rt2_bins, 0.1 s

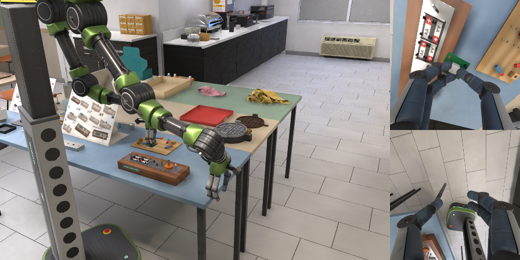R 280 -783 201, 0 0 -100, -95 -31 0, 46, tips 0 -32 145, 12 31 147, -12 31 147. L 379 -121 123, -1 0 -100, 74 67 -1, 4, tips 0 12 145, 12 -14 147, -12 -4 145. Base. Camera -400 -1577 902, 54 74 -40, 80 -59 -2

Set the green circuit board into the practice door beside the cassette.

0 128 128 128 128 128 128 161 128 128 128 128 128 128 128 128 128 124 119 128 128 128 90 255 128 128 128 128 128 128 128 128 128 128 128 128
